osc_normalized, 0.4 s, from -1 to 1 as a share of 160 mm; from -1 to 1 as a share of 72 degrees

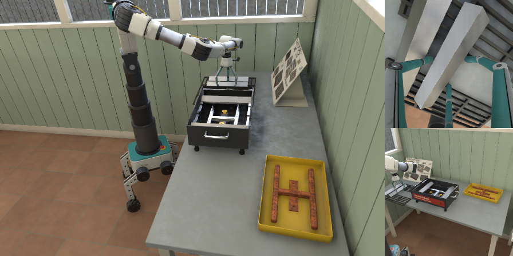R 586 -81 18, 0 0 -100, -49 -87 0, 91, tips 0 -52 199, 45 26 199, -45 26 199. Base. Camera -66 -1710 908, 19 80 -57, 95 -29 -9

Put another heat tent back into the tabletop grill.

[0.000, 0.000, 0.000, 0.000, 0.000, 0.000, 0.14, 0.000, 0.045, 0.000, -0.041, -0.024, 0.000, 0.044, -0.024, 0.000, 0.000, 0.000, 0.000]
